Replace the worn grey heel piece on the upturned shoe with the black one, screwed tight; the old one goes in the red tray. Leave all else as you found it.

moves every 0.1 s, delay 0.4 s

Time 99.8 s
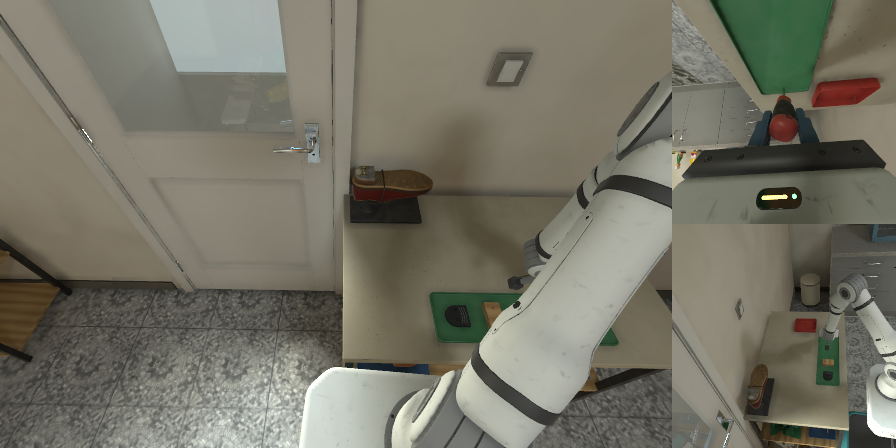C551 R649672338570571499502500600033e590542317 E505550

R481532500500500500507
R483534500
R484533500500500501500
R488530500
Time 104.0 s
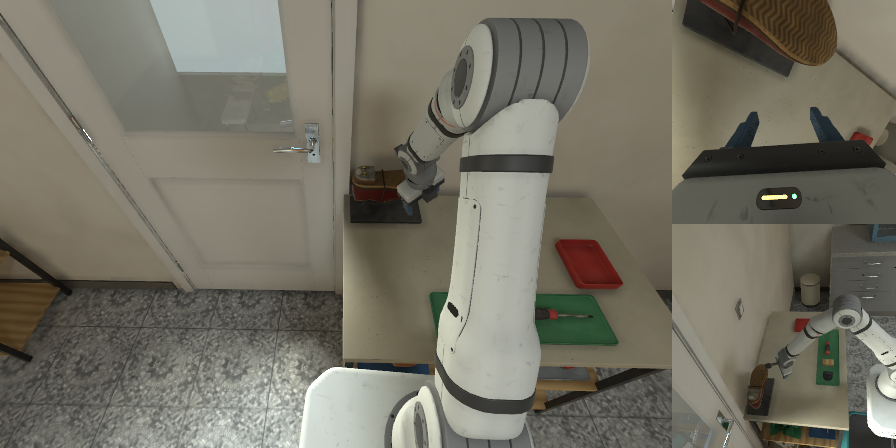C551 R558657406523593528585467540078e544535326 E505550

R457489539508514515500
R460495536507513514500
R472504527504509510500
R484511515502505506500
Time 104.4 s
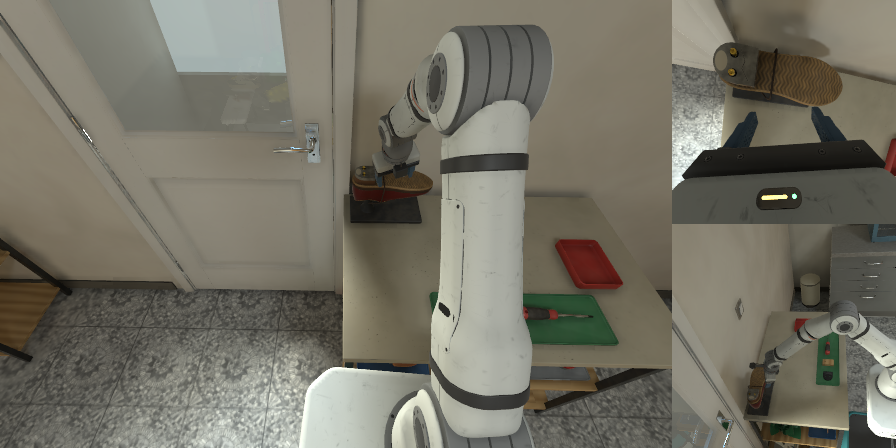C551 R539649423511593536597482517078e538538330 E505550

R495510506501502503500
hold
R500500500
hold
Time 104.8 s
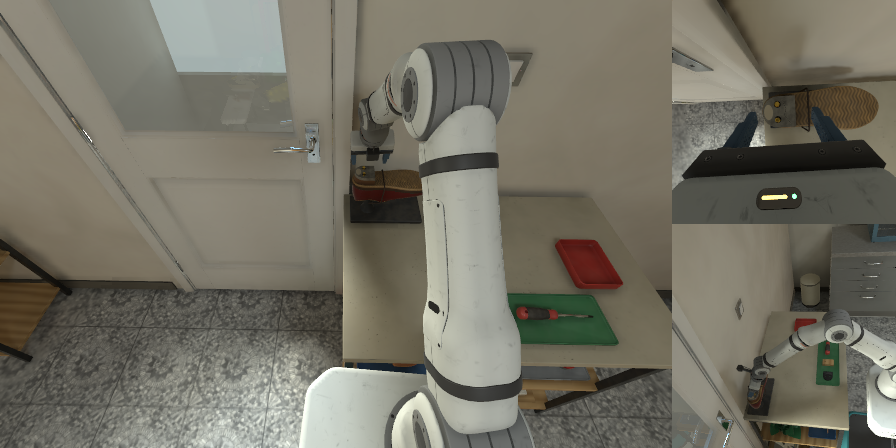C551 R525648436501591542600498501078e535544335 E505550

R500501499
R501510500
R501519500
R501522500
R500518500
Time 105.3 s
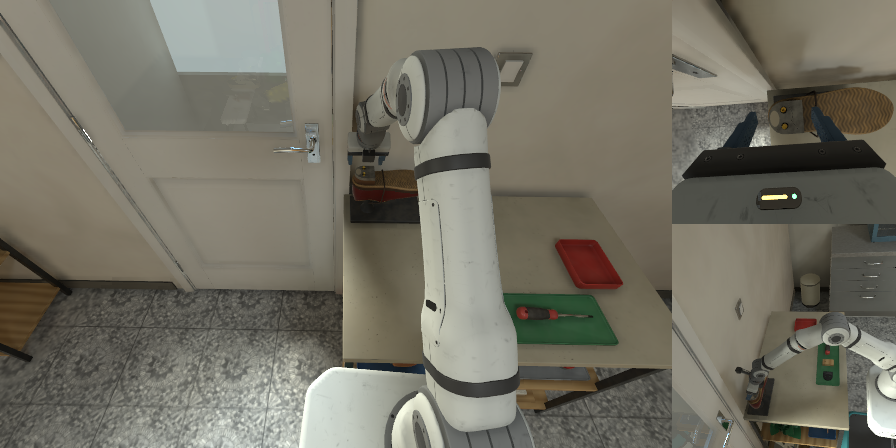C551 R524650437500591542600500500078e534545336 E505550

R500511499
hold
hold
R500499499500500500476
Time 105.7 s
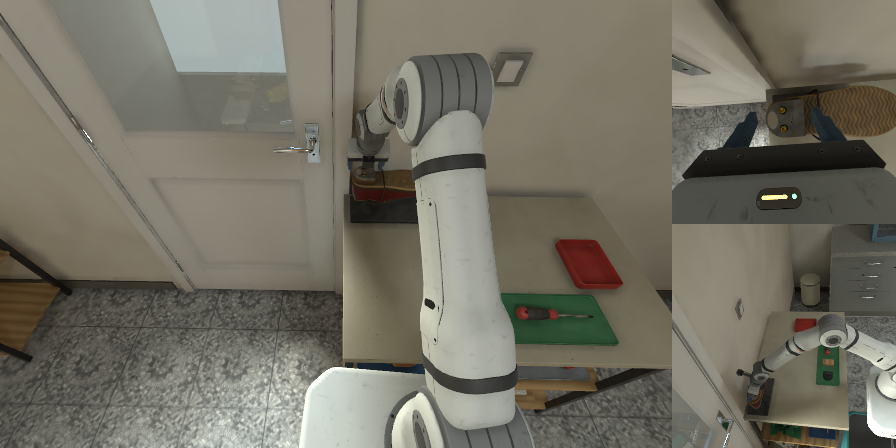C551 R524657437500591542600500500078e534548339 E505550

hold
R500500500
hold
hold
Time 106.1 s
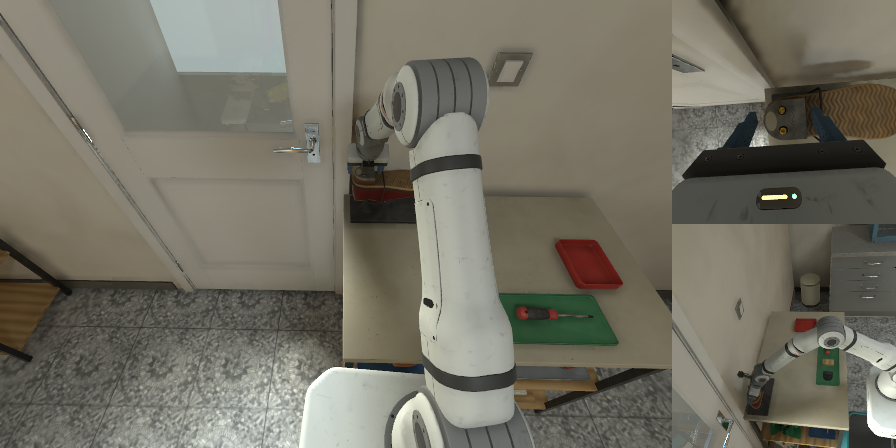C551 R524659437500591542600500500078e534549339 E505550

hold
hold
R500498500500500500493
R500495500500500500504
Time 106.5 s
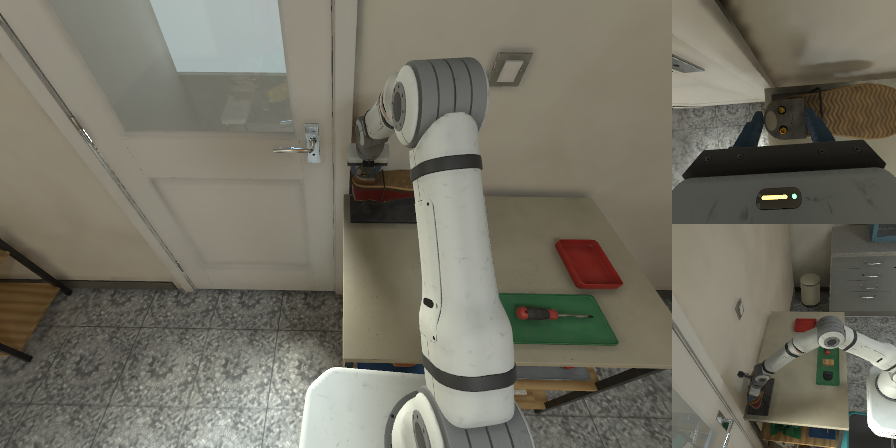C551 R524659437500591542600500500058e534549339 E505550

R500492500
R499491500
hold
R500498500
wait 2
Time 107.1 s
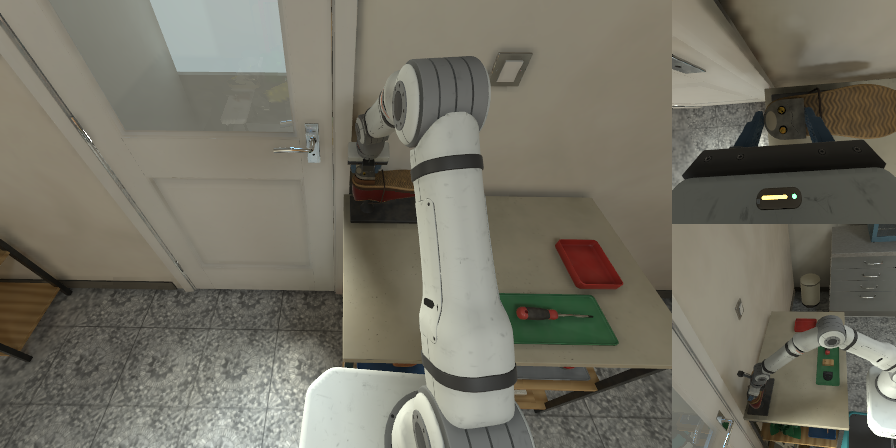C551 R524657437500591542600500500058e534548338 E505550

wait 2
R507490495500502500500
R515482489499505501500
R529479479498509501500
R540484472497512502500
R548489470497514501500
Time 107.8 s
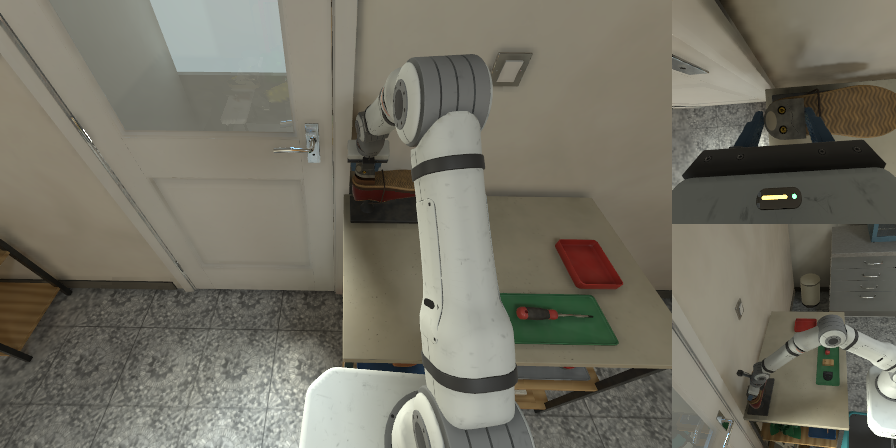C551 R524656437500591542600500500058e534547337 E505550

R552493470497516501500
R554499472497516501500
R556504474497516500500
R557508477497516500500
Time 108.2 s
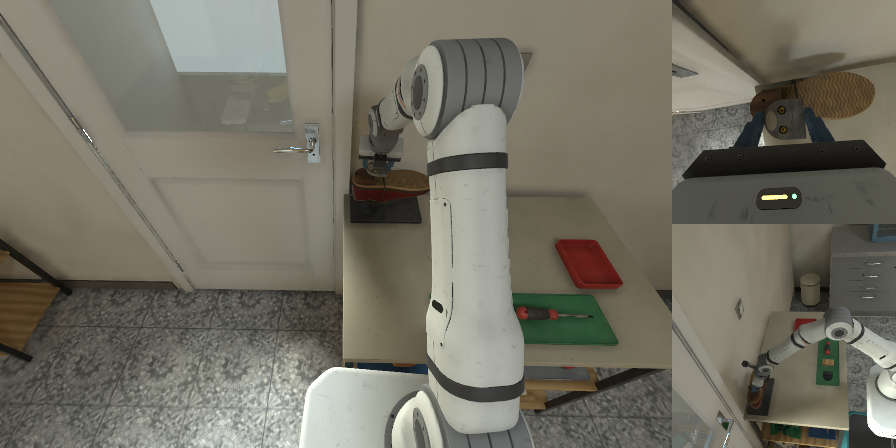C551 R537649428504592539599502486058e541538330 E505550

R556510479498516500500
R556512480499516500500
R556513479498516500500
R556514480498516500500
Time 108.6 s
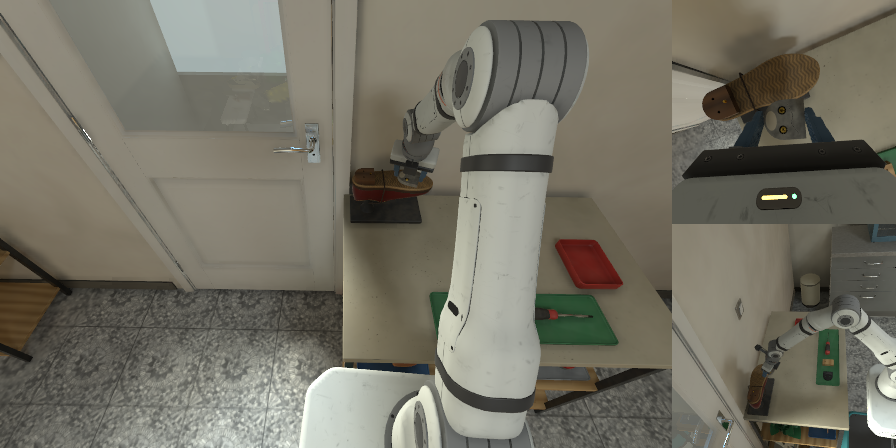C551 R560649417511593534593502464058e550535326 E505550

R556514481498516499500
R556515482499516499500
R555515482499515499500
R555516482499515500500
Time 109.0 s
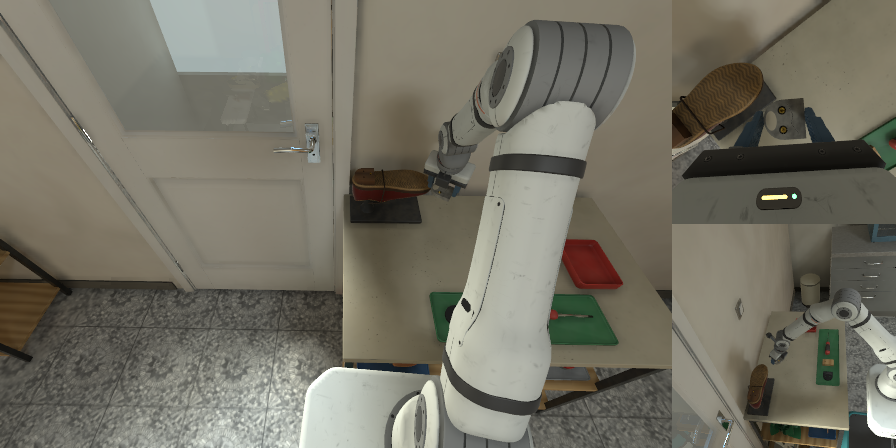C551 R583654409517594528583502444058e560536326 E505550

R555516482498516500500
R556517482499516499500
R556517482499515498500
R556517483500515498500
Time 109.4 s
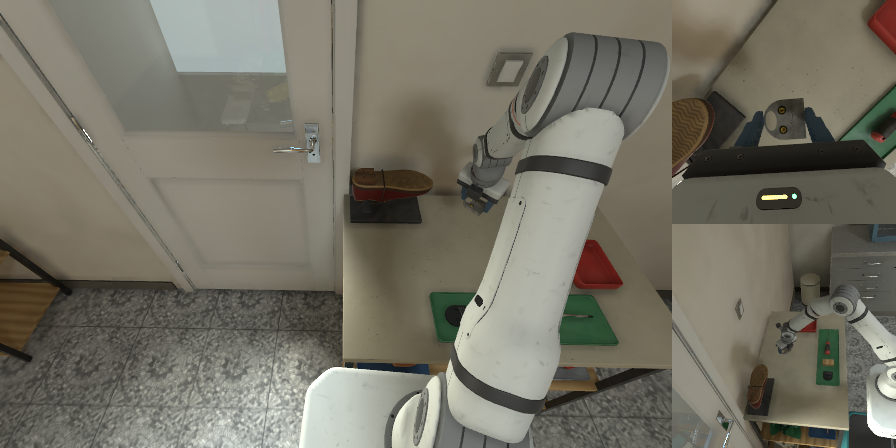C551 R606661402523595522568500427058e570540327 E505550

R555516483500516498500
R555517483500516497500
R555517483501515497500
R555517483501515497500
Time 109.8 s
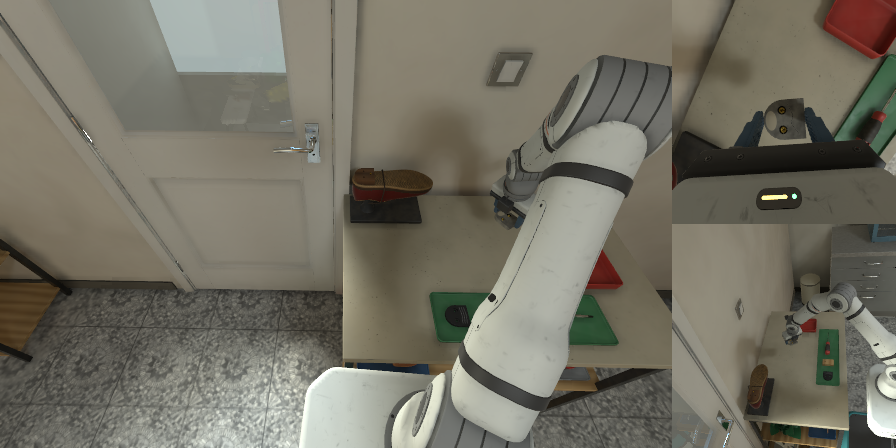C551 R629668394528595515551498414058e583547328 E505550

R556516483501515497500
R556516483501515496500
R555517483501515496500
R553517484502514496500
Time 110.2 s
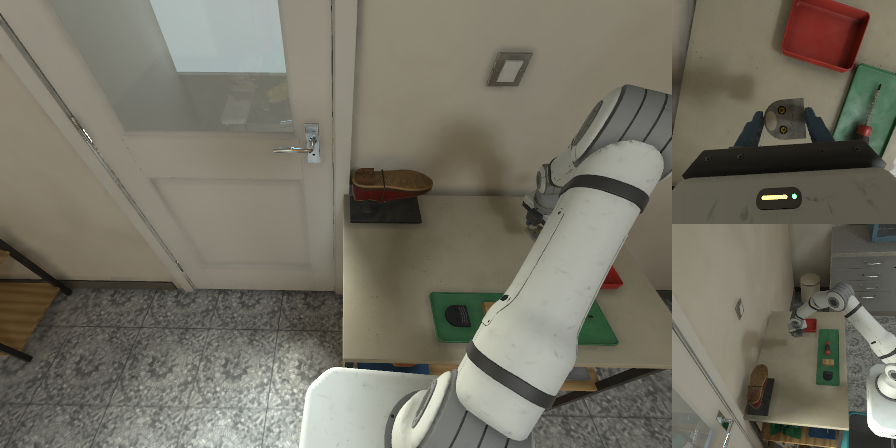C551 R652675388534594509530498405058e595557328 E505550

R549517485502513496500
R535517490501509497500
R519516495500505498500
R507510499
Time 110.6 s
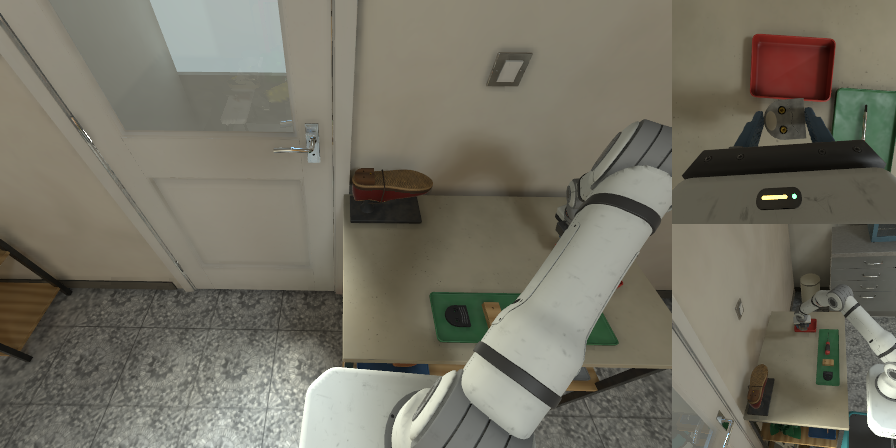C551 R675682381539592502509498400058e606569328 E505550

hold
hold
hold
hold
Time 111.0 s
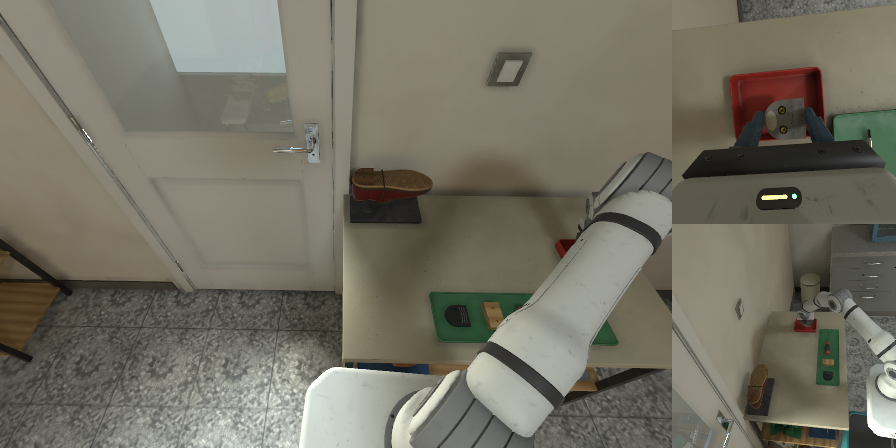C551 R688689377542591498497500400058e612578327 E505550

R501510500
R502519499
R502521499
R501514500
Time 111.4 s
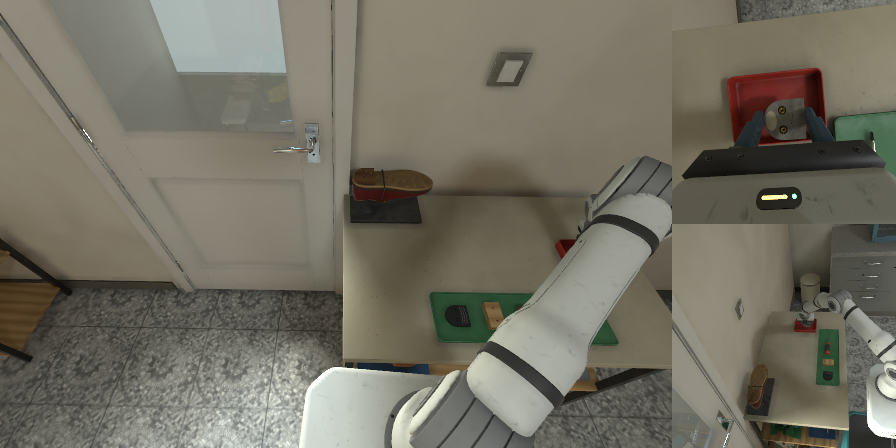C551 R688689377542591499497500400058e612578328 E505550

R500508500501500499500
R500507500
R500506500
R500506500
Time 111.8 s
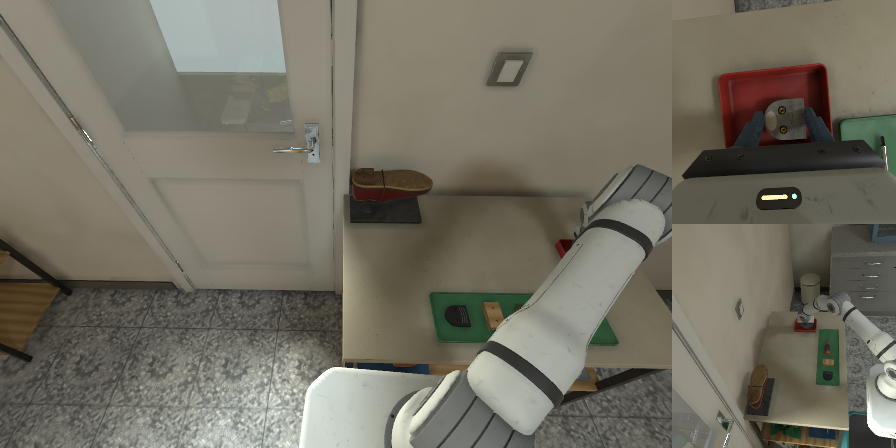C551 R689696377542591498497499400058e613583328 E505550

R500506500
R500506500
hold
hold
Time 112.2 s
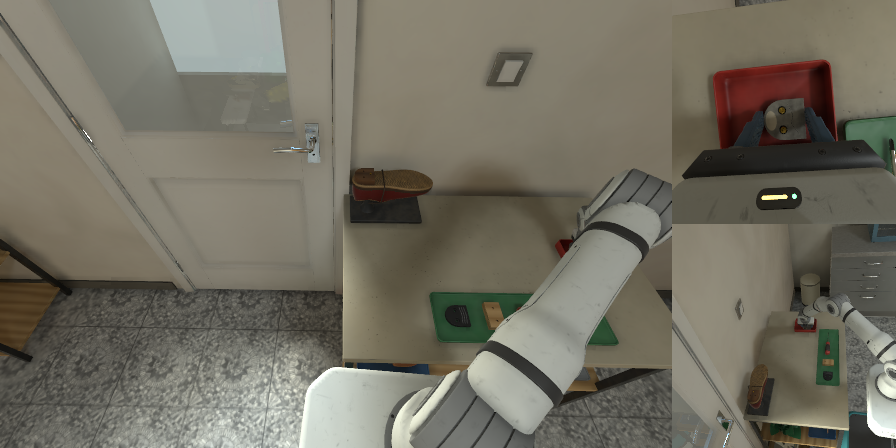C551 R689699377543590499497500400058e614585329 E505550

R499503500500500500510
hold
hold
R500502500
hold
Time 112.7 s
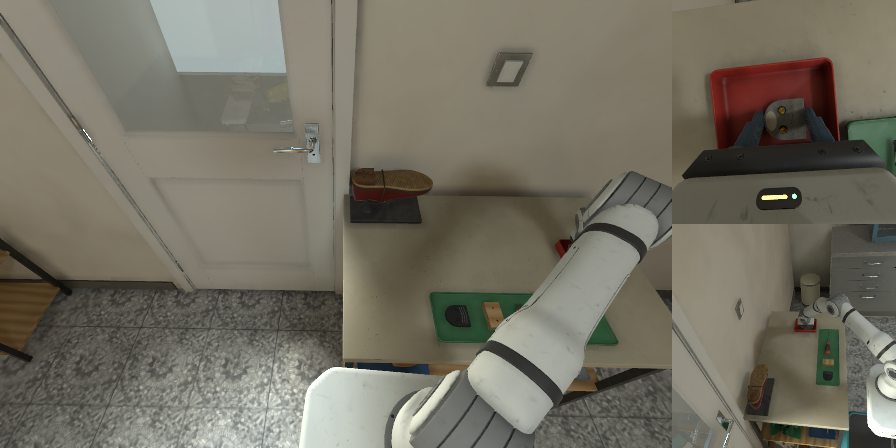C551 R689700377543590499497500400058e614586329 E505550

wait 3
R500488499
R497475498499499501504
R483466494498493502500
R466468489497486504507
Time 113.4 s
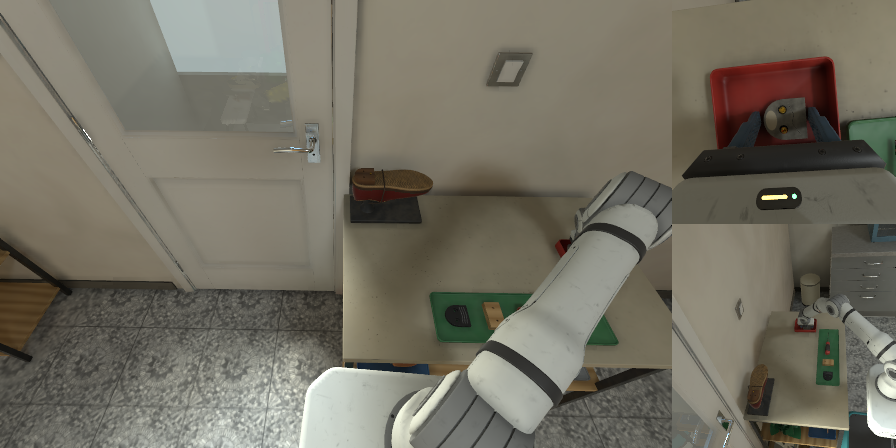C551 R689700377543590499498500400068e614586329 E505550

R453476485496480505500
R447486482496477506500
R443494480496476506500
R442497480497476505500
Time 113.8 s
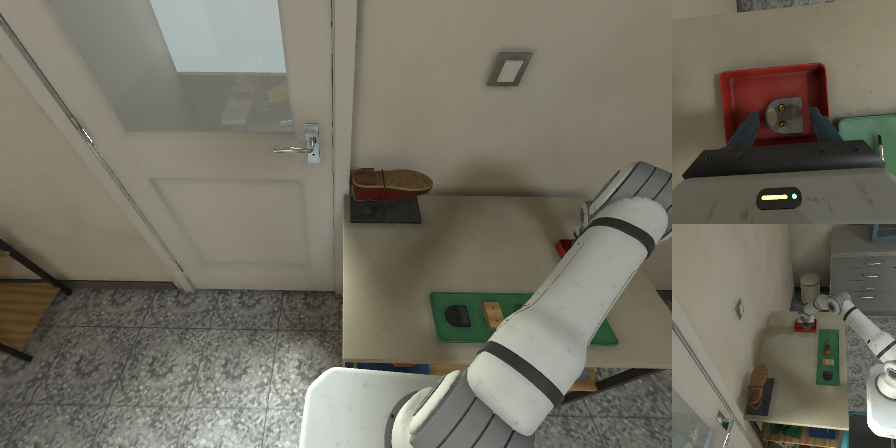C551 R684691375541591500504498400076e610572326 E505550

R442499480497475505500
R442501481498475505503
R442502481498475505500
R441502480498475504500
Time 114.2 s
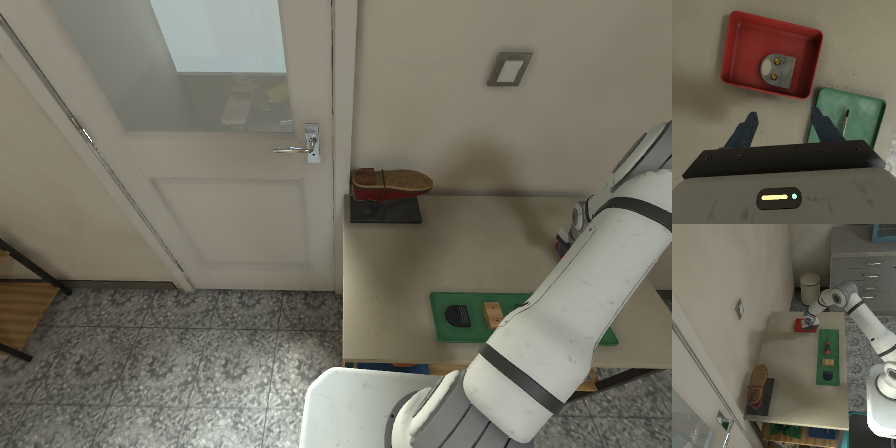C551 R663685368533594507535495407076e602556322 E505550

R441503480498475504500
R444503481498476504500
R460503485499483502500
R476503491500490501500
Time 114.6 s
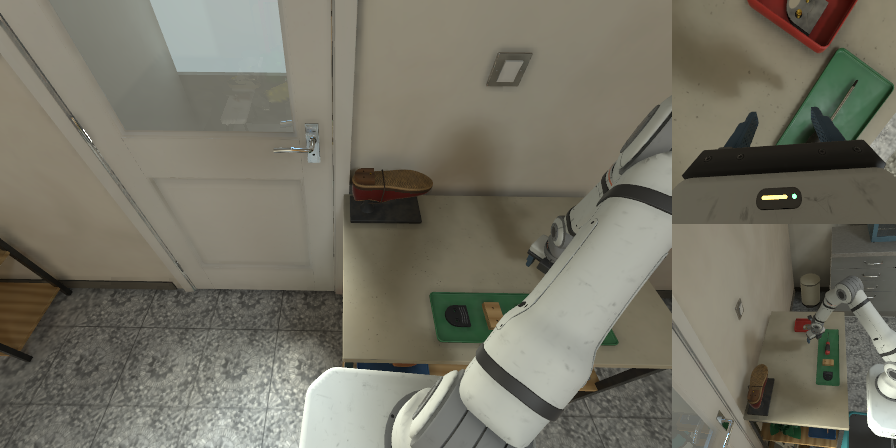C551 R639685360524596515566495425079e595547318 E505550

R484503495500494501500
R486502496500495501500
R486501495500495501500
R487501495500495501500
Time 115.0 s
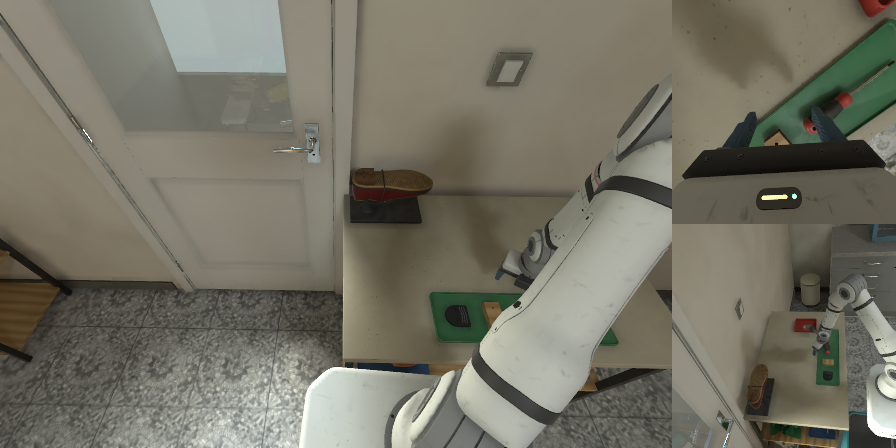C551 R621686354516597519584496447079e590542317 E505550

R488501496500494501500
R488501496500494501500
R488500496500495501500
R480501493501492501500
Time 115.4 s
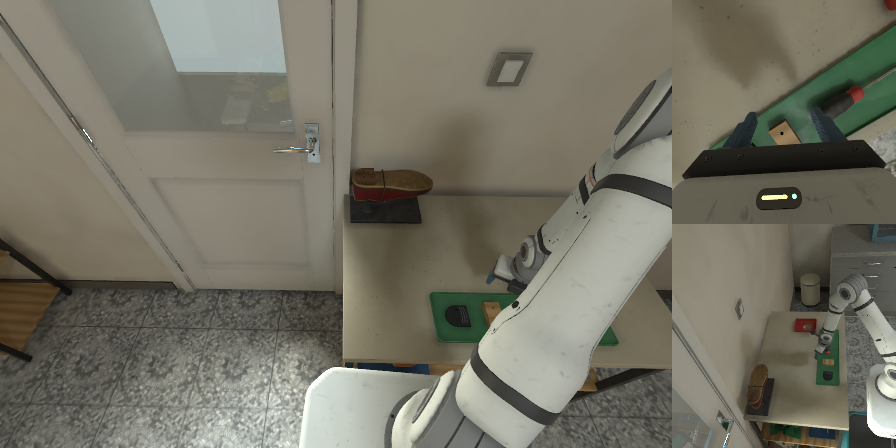C551 R615687352514597520588497453079e589541317 E505550

R462502487502484501500
R449502483502478501500
R446503481503476501500
R454506484503480501500
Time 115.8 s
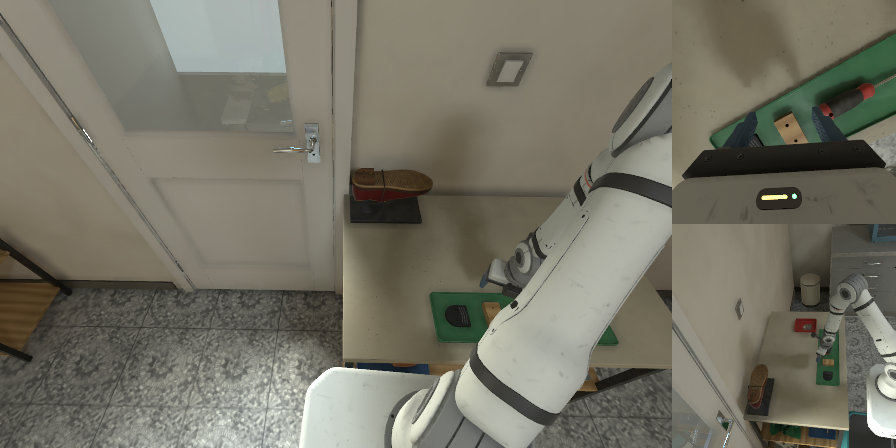C551 R610687350511597521592498460079e587540317 E505550

R470511489502487501500
R485511495501493500500
R494507498
hold
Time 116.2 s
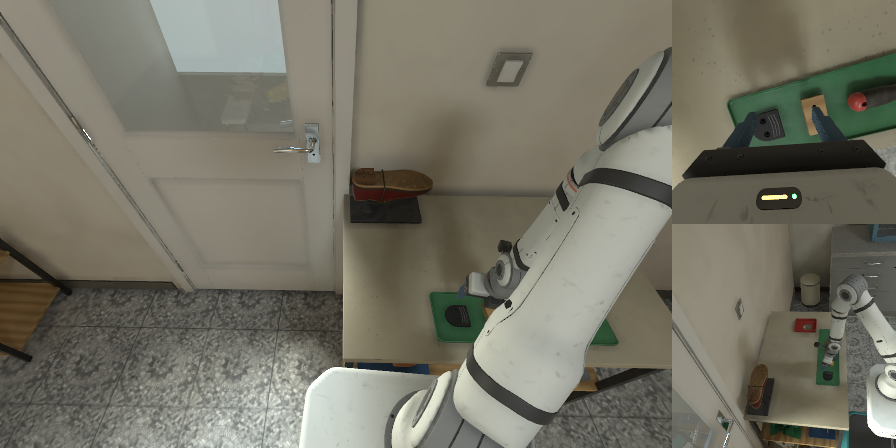C551 R591688343503596526599500489079e583539320 E505550

hold
hold
R501511499
R500521498500499501500
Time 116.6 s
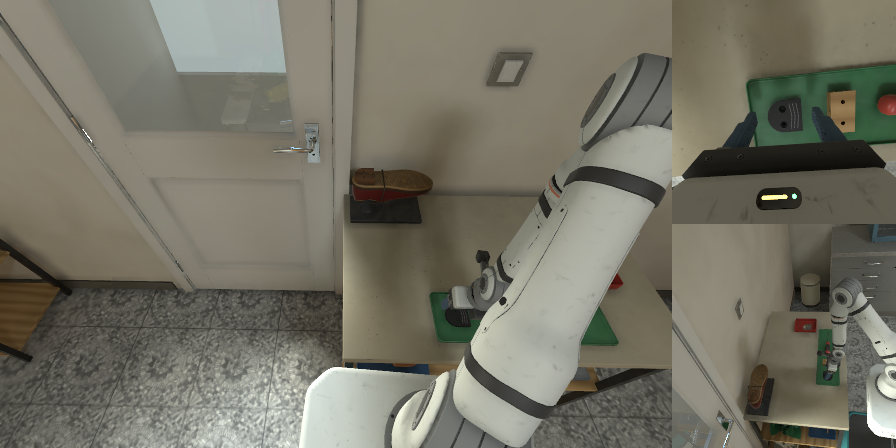C551 R584691341501596528600500498079e583542323 E505550

R500525498
R501520499
R500512499
hold
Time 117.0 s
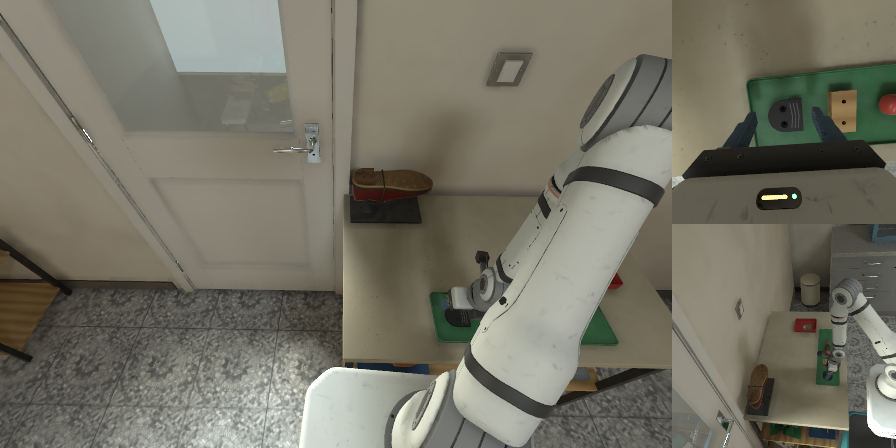C551 R585694341501596528600500498079e586546326 E505550

hold
R500500500500500500470
hold
hold
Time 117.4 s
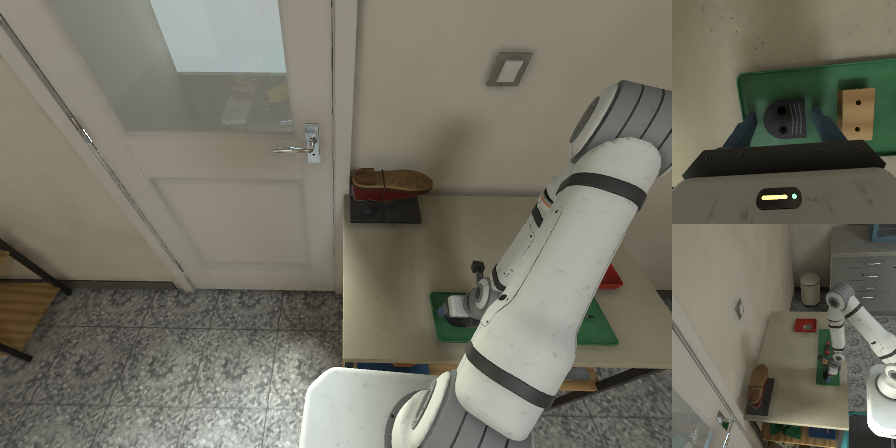C551 R585701340500596528600500499079e588552329 E505550

hold
hold
hold
hold
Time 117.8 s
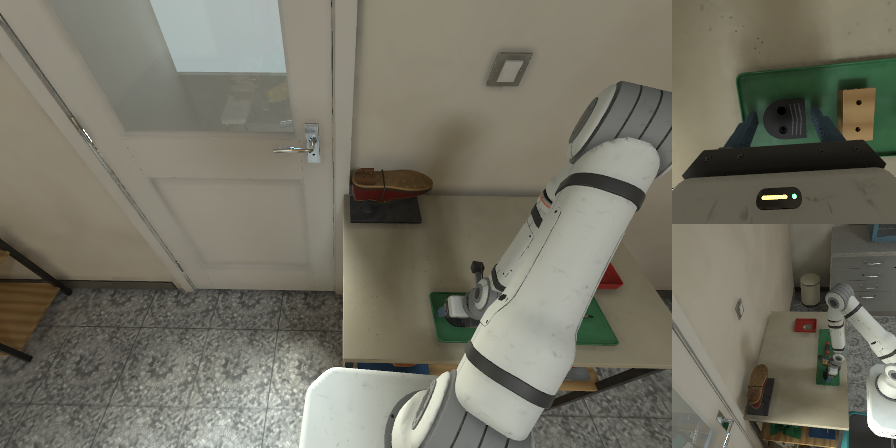C551 R585701340500596528600500499067e588552329 E505550

hold
R498488503
R495476508
R487468520
R480467533
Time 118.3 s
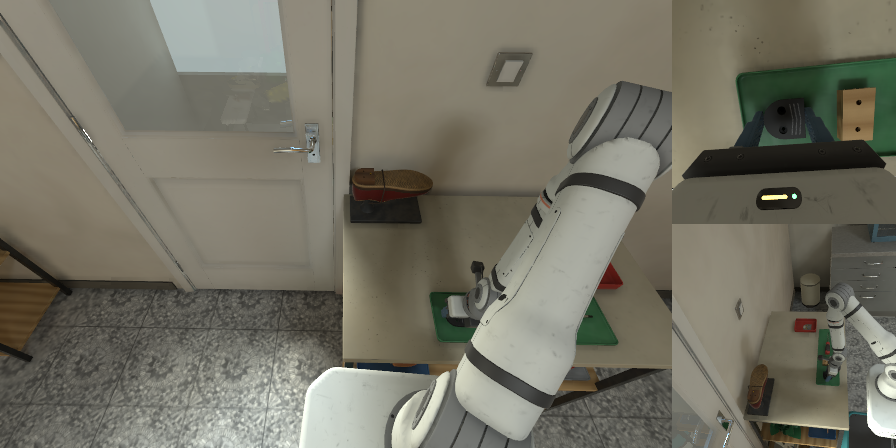C551 R585701340500596528600500499058e588552329 E505550

R475468542
R474469543500499499500
R474470543501497497500
R475470544502495495500
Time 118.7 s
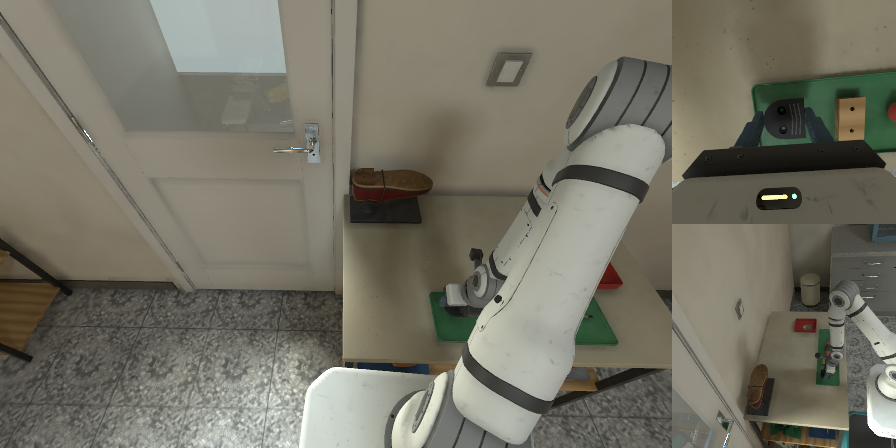C551 R580690348500596528600500499058e576541325 E505550

R475470545503495495500
R475470544502497495500
R474471544500499496500
R473472544499501497500
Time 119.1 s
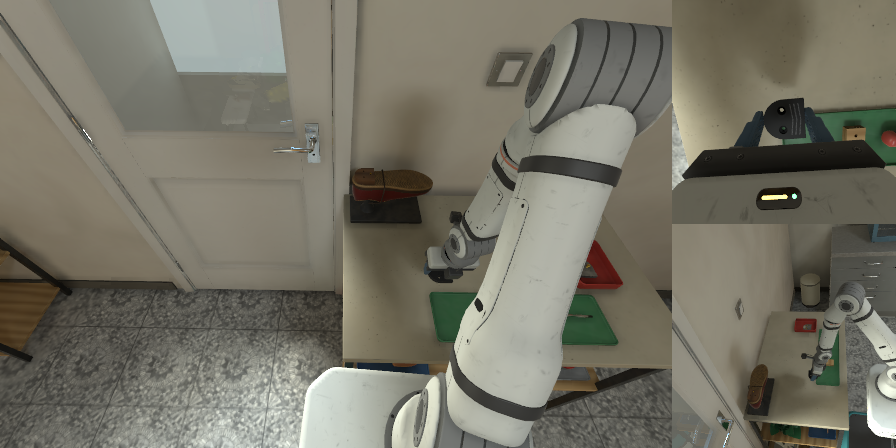C551 R569677366503596529600496502058e560533321 E505550

R473474545499502499500
R472475545499503501500
R471477546498503504500
R470479546499503506500
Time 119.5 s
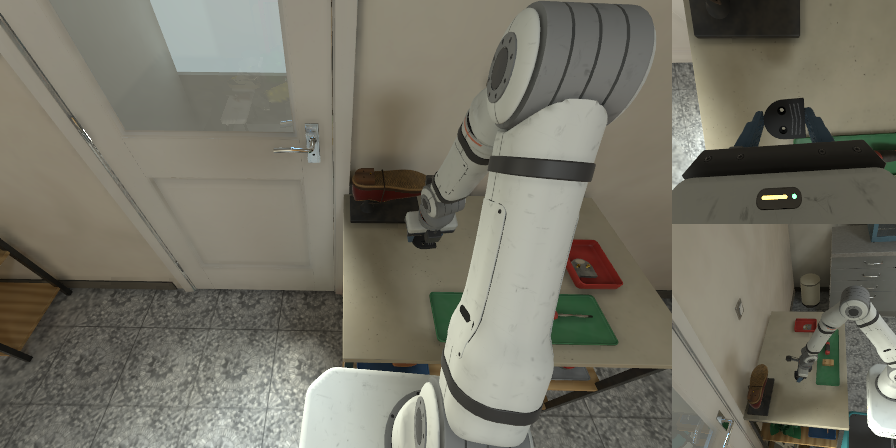C551 R558665384508595529599490504058e549530319 E505550

R469482548500502507500
R469485549501501506500
R469490550501500504500
R469495550
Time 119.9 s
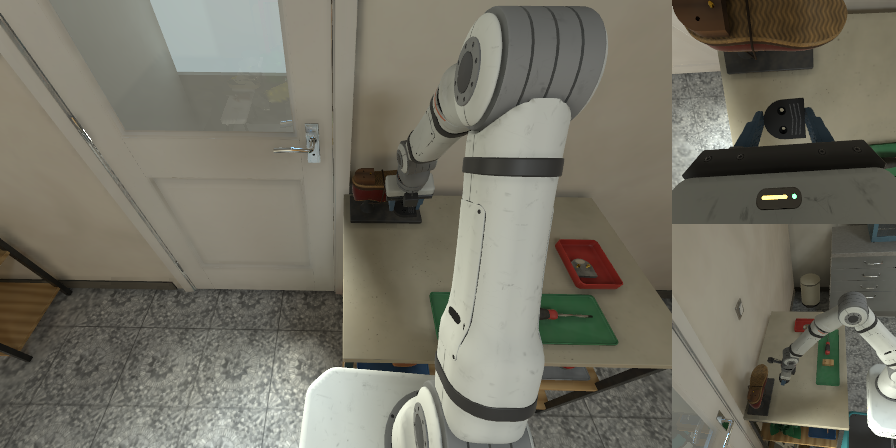C551 R546655402506596527600494500058e544532322 E505550

R470499548
R473502544
R481507531
R490510518
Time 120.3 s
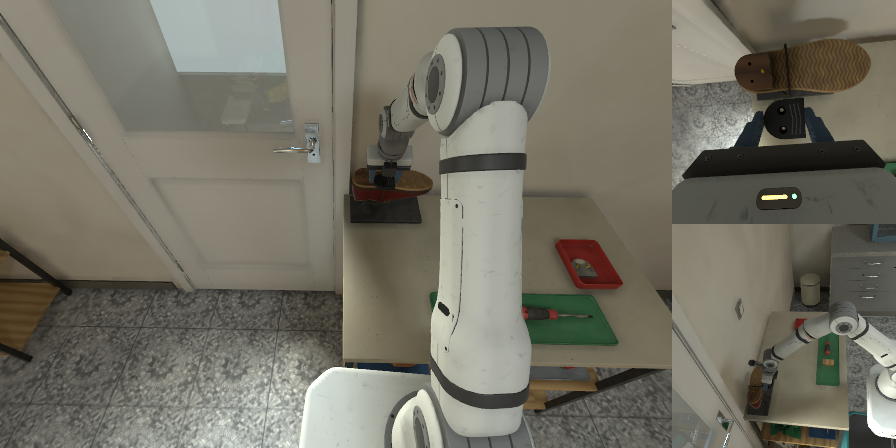C551 R533651423500596527600500499058e539540332 E505550

R496507507
R499503502
hold
hold
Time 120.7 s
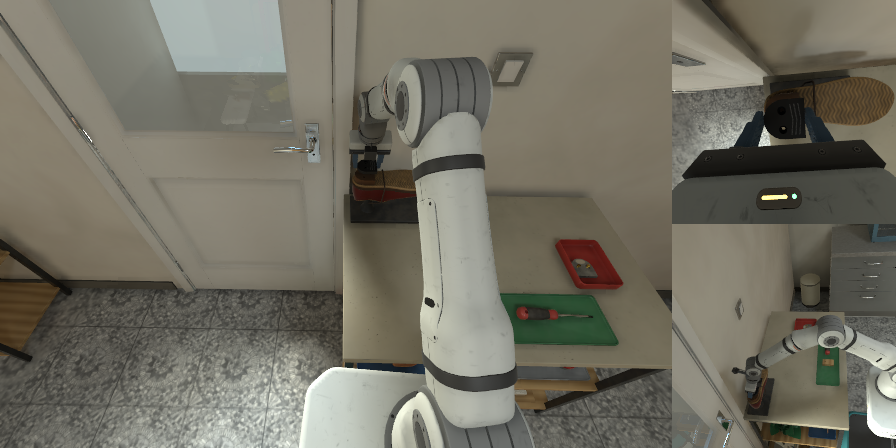C551 R524653436500596527600500499058e534550340 E505550

hold
R500502499
R500504498
R501506498
R501506499
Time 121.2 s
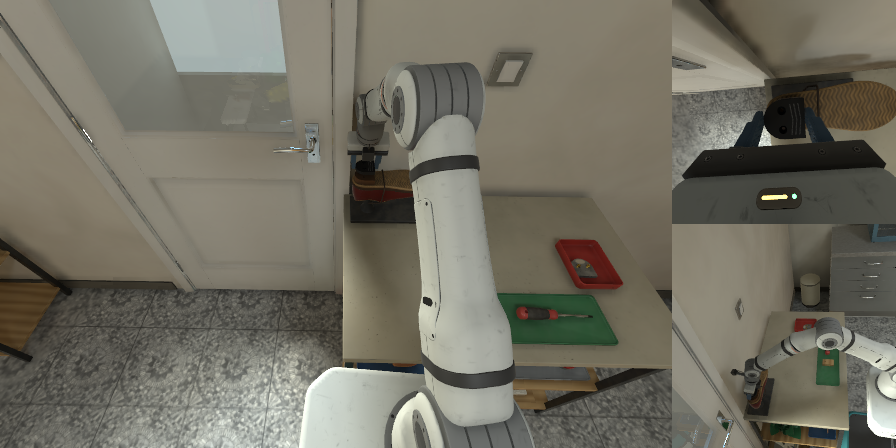C551 R524654437500596527600500499058e534551341 E505550

R500506500
R500505500
R500505500
R500505499
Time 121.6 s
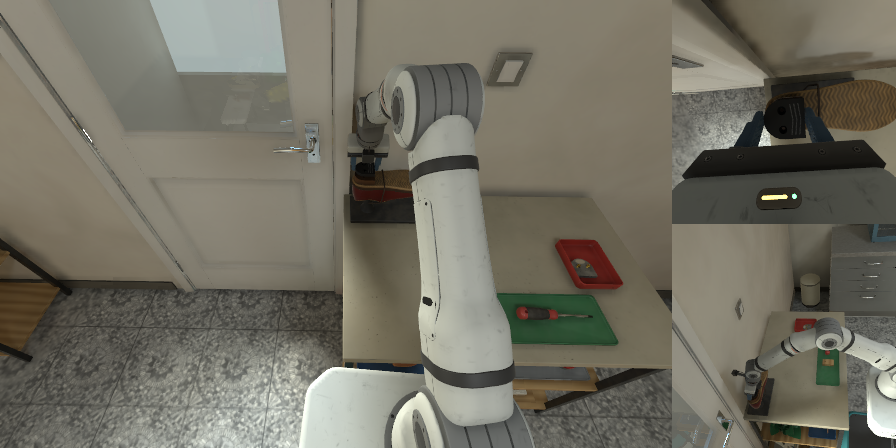C551 R524656436500596527600500499058e534552342 E505550

R500505499
R500505500
R500506499
R499504500
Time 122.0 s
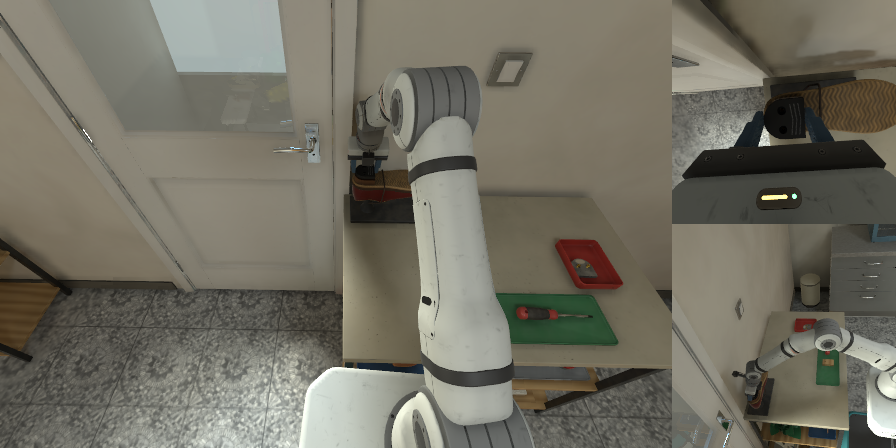C551 R524659436500596527600500499058e534553342 E505550

hold
hold
R500500500
hold
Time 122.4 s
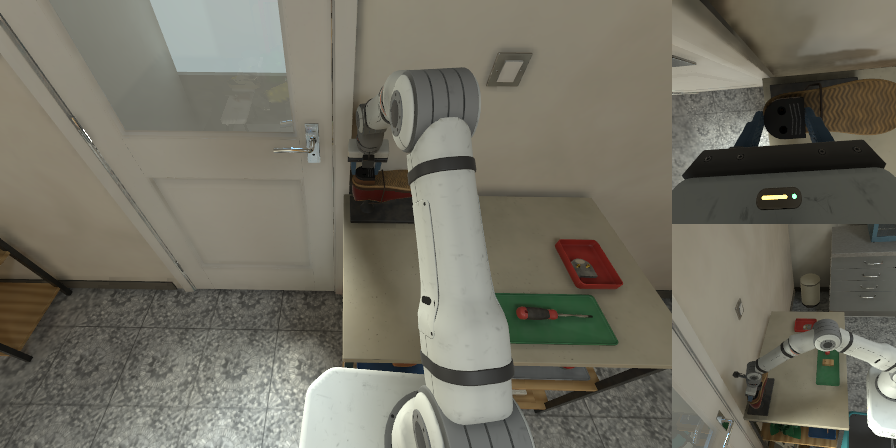C551 R524660437500596528600500499058e534553343 E505550

hold
hold
R500500500500500500512
hold
hold
